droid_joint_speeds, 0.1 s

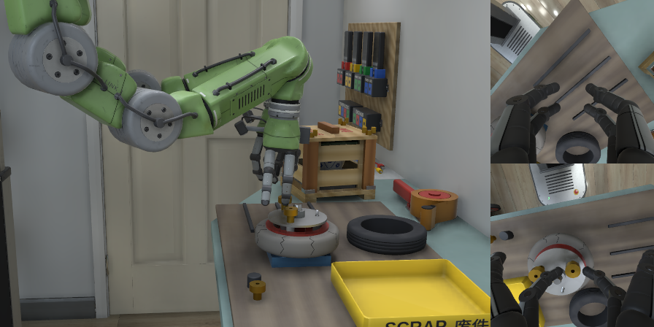R joints -30 6 37 69 117 154 65, 459 31 128, -7 1 -100, 17 99 0, 126, tips 19 -99 131, 18 104 128, -18 24 147, -18 -24 147. L joints 4 -12 56 65 55 -141 -85, 489 226 119, 0 0 -100, 71 70 0, 39, tips 18 28 147, 18 -27 146, -18 -27 147, -18 27 146. Torso joints 818. Base. Camera 275 -1089 442, 11 97 -22, 99 -11 1

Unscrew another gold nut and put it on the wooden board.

[0.00, 0.29, -0.64, 0.51, 0.04, 0.04, 2.17, 0.00, 0.000, 0.000, 0.000, 0.000, 0.000, 0.000, 0.000, 0.000, 0.000, 0.000, 0.000, 0.000, 0.00, 0.00, 0.00, 0.00, 0.00, 0.00, 0.00, 0.69, 0.000, 0.000, 0.000, 0.000, 0.000, 0.000, 0.000, 0.000, 0.000, 0.000, 0.000, 0.000, 0.000, 0.000, 0.000, 0.00]
